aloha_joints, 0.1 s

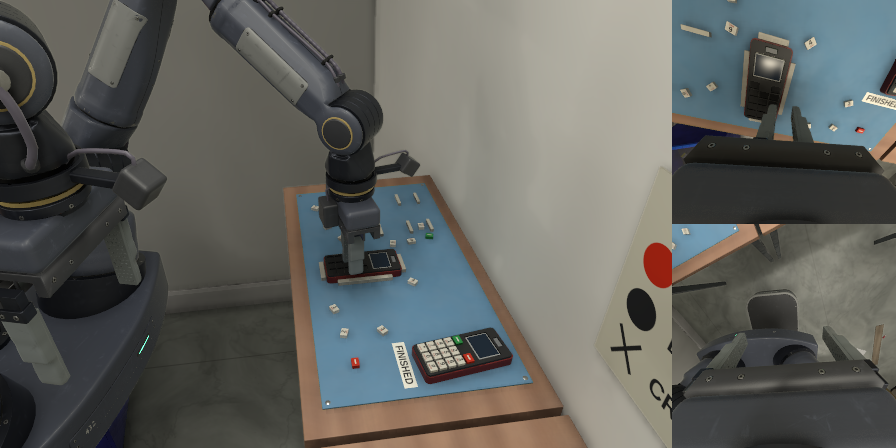R joints -16 -2 21 114 -16 80 41, 285 -119 218, 0 0 -100, 0 -100 0, 110. L joints -9 30 -6 100 -22 53 43, 468 203 48, 0 0 -100, 43 -90 0, 21. Torso joints 523. Base. Camera 559 -406 533, -15 81 -56, 99 17 -3
[-0.161, 0.529, -0.108, 1.752, -0.378, 0.917, 0.755, 0.19, -0.271, -0.030, 0.364, 1.986, -0.273, 1.404, 0.709, 1.00, 0.523, 0.000, 0.000, 0.000]

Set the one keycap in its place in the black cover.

[-0.327, 0.578, -0.155, 1.810, -0.349, 0.857, 1.120, 0.19, -0.270, -0.029, 0.363, 1.987, -0.274, 1.402, 0.709, 1.00, 0.523, 0.000, 0.000, 0.000]
